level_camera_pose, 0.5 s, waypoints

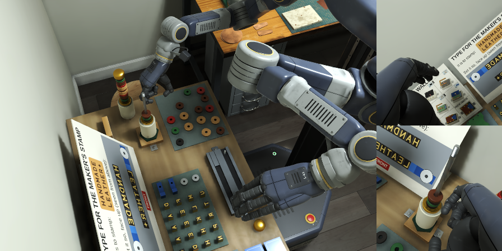R -96 1054 762, 16 94 -29, -85 -2 -52, 24, tips 16 20 106, 16 73 108, 6 43 74, -10 40 66, -21 39 59. L 153 761 302, -25 97 -5, 95 26 18, 96, tips 15 12 123, 21 -106 124, 4 -106 125, -13 -107 122, -28 -104 102. Base. Camera 2022, 0 85 53, 100 0 0
R476763440516594471415498448024t500500500i500500500m500500500r500500500l500500500 L538690325475597495595526518096t500500500i500500500m500500500r500500500l500500500 B500500500

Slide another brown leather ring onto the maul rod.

R488786454526596486457499410024r500501499l499500499
